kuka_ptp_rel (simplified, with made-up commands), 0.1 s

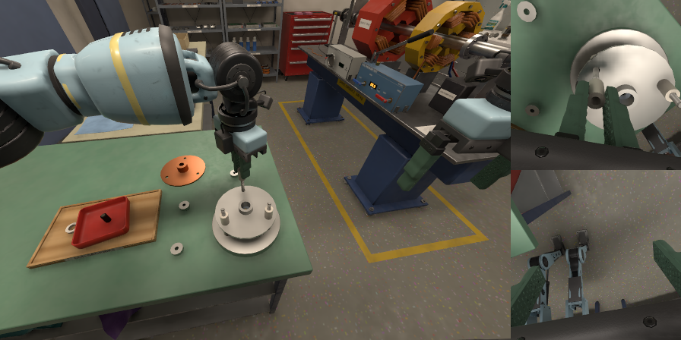R joints 130 64 -74 122 -68 111 -117, 376 -300 232, -1 0 -100, 0 -100 0, 110. L joints 130 14 -95 87 -76 89 19, 500 19 142, 0 0 -100, -80 -60 0, 16. Torso joints 419. Base. Camera 189 -3 449, 71 -2 -70, -3 -100 0

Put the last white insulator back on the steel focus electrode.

L: PTP_REL {A1 -0.63, A2 0.06, A3 -0.38, A4 0.30, A5 -0.59, A6 -0.61, A7 0.16}
L: GRIP(0.0)
